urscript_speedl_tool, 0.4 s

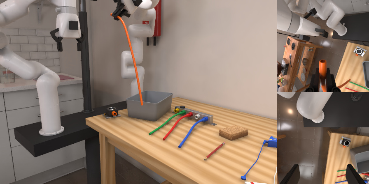R -315 10 983, 0 100 0, 70 0 72, 89. L -96 -149 1032, -60 72 -33, 38 63 68, 12. Camera 372, 0 21 98, 100 0 0

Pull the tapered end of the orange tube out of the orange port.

speedl(in_tool([0.000, 0.000, 0.000, 0.00, 0.00, 0.00]), a=5) # right
rq_move(0) # right
speedl(in_tool([0.019, -0.028, -0.041, 0.17, -0.30, -0.60]), a=5) # left
rq_move(255) # left
